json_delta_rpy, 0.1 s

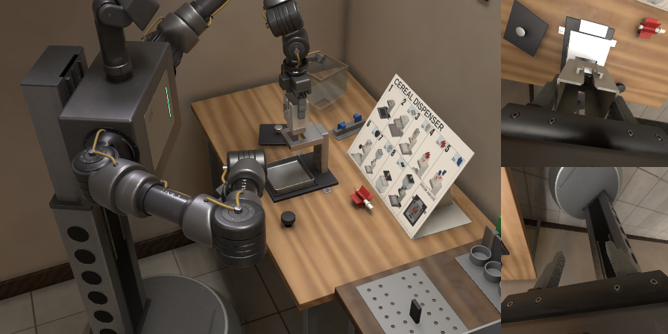R 281 -114 184, -46 28 -85, -52 -85 0, 68. L 447 275 264, 0 0 -100, 47 -88 0, 69. Base. Camera 597 -1283 1342, -14 76 -64, 99 14 -5

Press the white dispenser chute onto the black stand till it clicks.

{"left": {"position": {"x": 0.2, "y": 0.1, "z": -7.5}, "grip": 0.54}}
